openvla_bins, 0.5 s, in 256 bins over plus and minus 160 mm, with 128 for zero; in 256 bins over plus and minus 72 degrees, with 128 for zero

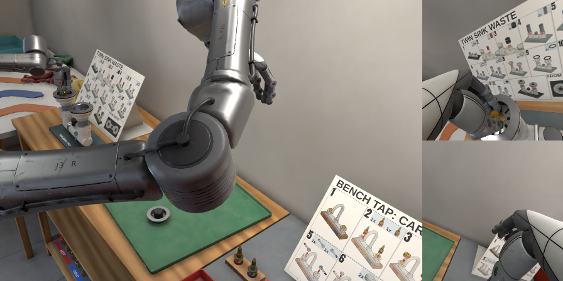R 61 -90 843, -5 86 51, 88 -20 42, 104, tips 9 -10 133, 25 112 135, 7 113 135, -11 113 131. L -597 -202 1549, -5 86 51, -22 49 -84, 11, tips 16 -36 135, 25 -62 135, 7 -63 136, -11 -44 66. Base. Camera 843, 5 -86 -51

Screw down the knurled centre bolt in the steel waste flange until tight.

128 128 128 128 128 128 255 128 128 128 128 128 128 128 128 128 128 128 128 127 128 129 123 201 172 0 128 127 127 128 129 128 128 128 128 128 127 125 128 128 128
